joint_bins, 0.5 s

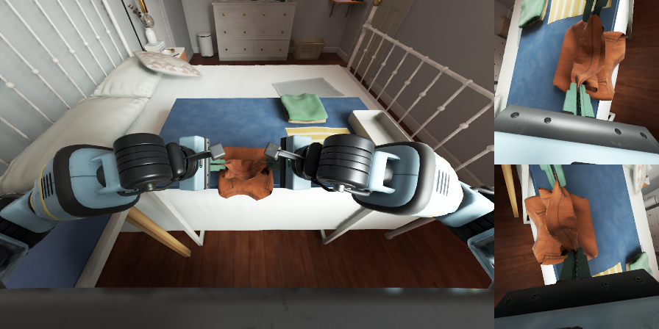R joints 90 38 -63 132 -138 79 -16, 493 -65 882, 57 41 -72, 79 -1 62, 4. L joints 87 39 -59 132 -136 81 -19, 490 73 882, 55 -41 -72, -79 0 -61, 4. Torso joints 335. Base. Head 0 52. Camera 213 0 1229, 62 0 -78, 0 -100 0

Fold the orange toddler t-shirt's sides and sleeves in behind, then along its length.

106 135 114 141 81 118 133 10 104 137 114 142 80 112 132 10 128 128 128 128 128 128
